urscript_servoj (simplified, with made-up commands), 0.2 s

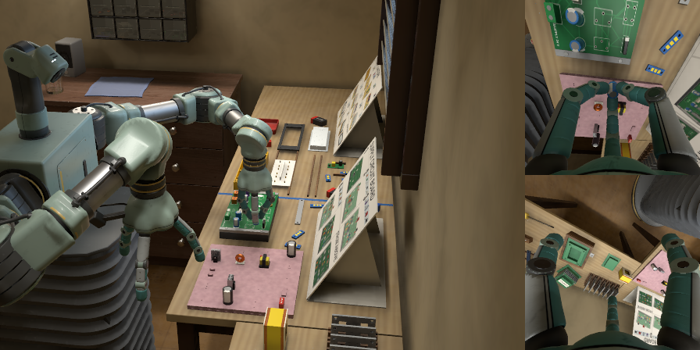R joints 119 60 -85 111 -123 146 88, 386 -319 318, 0 0 -100, 0 100 0, 142, tips 0 -82 147, 71 41 147, -71 41 147. L joints 86 50 -86 108 -129 111 59, 478 257 86, 1 0 -100, 80 60 1, 12, tips 0 15 146, 12 -7 146, -12 -7 147. Torso joints 291. Base. Camera 708 -1236 984, -12 88 -46, 99 14 0
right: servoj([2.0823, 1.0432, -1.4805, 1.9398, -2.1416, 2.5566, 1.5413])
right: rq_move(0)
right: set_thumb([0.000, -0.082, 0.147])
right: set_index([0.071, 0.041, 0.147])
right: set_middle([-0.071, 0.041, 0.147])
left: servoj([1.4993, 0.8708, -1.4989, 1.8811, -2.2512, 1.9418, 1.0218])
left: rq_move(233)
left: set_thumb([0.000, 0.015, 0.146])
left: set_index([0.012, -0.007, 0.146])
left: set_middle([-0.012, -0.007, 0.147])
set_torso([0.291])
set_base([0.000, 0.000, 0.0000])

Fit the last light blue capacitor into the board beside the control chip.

left: servoj([1.4475, 1.0946, -1.4406, 2.0115, -2.2606, 1.9679, 1.2793])
left: rq_move(255)
left: set_thumb([0.000, 0.010, 0.144])
left: set_index([0.007, -0.004, 0.144])
left: set_middle([-0.006, -0.003, 0.144])
set_base([0.000, 0.000, -0.0001])
